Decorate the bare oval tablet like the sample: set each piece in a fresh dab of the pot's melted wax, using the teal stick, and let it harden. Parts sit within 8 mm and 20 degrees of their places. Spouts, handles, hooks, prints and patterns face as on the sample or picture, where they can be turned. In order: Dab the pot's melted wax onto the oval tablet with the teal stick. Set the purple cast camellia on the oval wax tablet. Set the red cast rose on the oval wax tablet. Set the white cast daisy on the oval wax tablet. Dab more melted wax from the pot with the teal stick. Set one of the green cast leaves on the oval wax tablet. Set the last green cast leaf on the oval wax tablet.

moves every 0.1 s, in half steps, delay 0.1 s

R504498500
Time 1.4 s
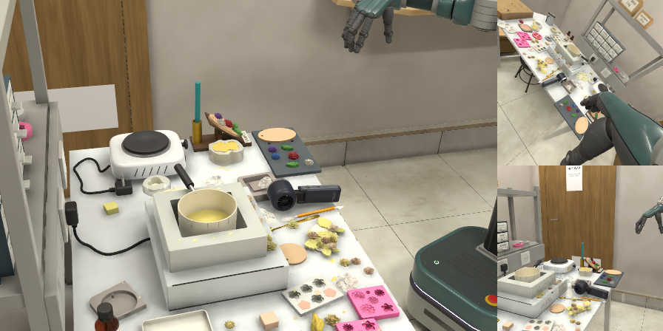C531 R580634617500600500418500443096t515488623i521606624m504606625r487607622l472604602e595624704

hold
R502498499i501500500r500489501l500498501
Ri502500500m501500500r500458494l502476507
Rm502500500r502436467l506446496
R504500500m502500500r503447447l507438468
Ri501500500r502475452l504460454
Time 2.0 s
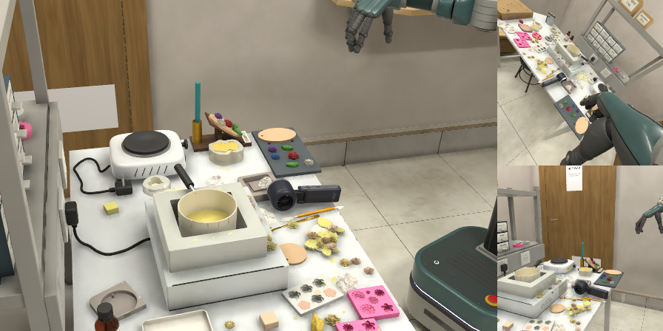C531 R580634617500600500418500443096t515488623i523605624m505606625r488565615l474579609e595624704

Rl502486464
Rr500500493
Rr500500498l501500497
Rl501500498 B502501499
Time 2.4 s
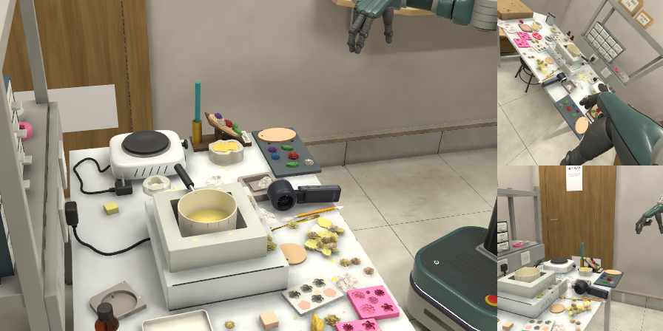C531 R580634617500600500418500443096t515488623i524605624m506606625r490540568l478538564e595624704

Rr500500499l501500498 B508504495
B516507491
Rl500500498 B524511486
B532515482
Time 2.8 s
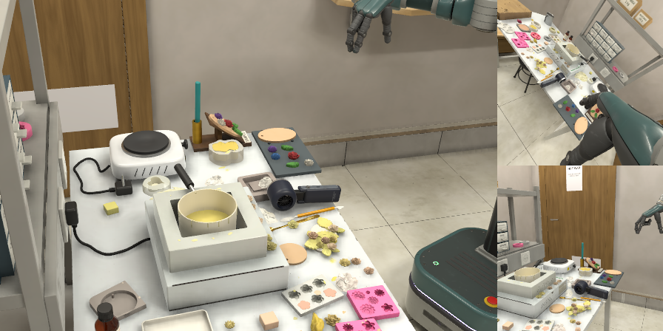C531 R579634617500600500417500444096t515488623i524605624m506606625r490540566l479538562e594624703

B539518477
Rl500501499 B545521473
B550523471
B554524469
